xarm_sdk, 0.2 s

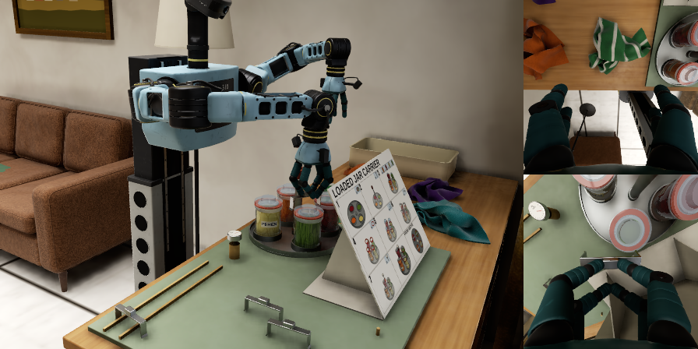R 505 -123 201, -1 -1 -100, 50 87 -1, 16, tips 19 -16 130, 19 16 130, -19 6 127, -19 -5 127. L 363 325 309, 0 0 -100, 0 -100 0, 112, tips 19 66 131, 19 -66 131, -19 -66 131, -19 66 131. Base. Camera 973 -1160 611, -48 82 -31, 86 52 3
right.set_servo_cartesian([505.3, -123.4, 201.4, -179.3, 0.0, 150.1])
right.set_gripper_position(121)
right.move_thumb(18.5, -16.0, 130.1)
right.move_index(18.6, 16.1, 130.3)
right.move_middle(-18.6, 5.7, 126.7)
right.move_ring(-18.6, -5.3, 126.9)
left.set_servo_cartesian([363.4, 324.6, 309.4, -180.0, 0.1, 0.0])
left.set_gripper_position(850)
left.move_thumb(18.6, 66.1, 131.0)
left.move_index(18.6, -66.1, 131.0)
left.move_middle(-18.6, -66.1, 131.0)
left.move_ring(-18.6, 66.1, 131.0)
base.move(0.0, 0.0, 0.0)

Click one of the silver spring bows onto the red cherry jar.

right.set_servo_cartesian([502.7, -50.1, 209.9, -179.6, 0.3, 162.1])
right.set_gripper_position(11)
right.move_thumb(18.5, 0.3, 123.3)
right.move_index(18.6, -8.1, 119.2)
right.move_middle(-18.6, -6.0, 119.5)
right.move_ring(-18.6, 7.4, 120.3)
left.set_servo_cartesian([363.4, 325.0, 309.3, -180.1, 0.1, 0.0])
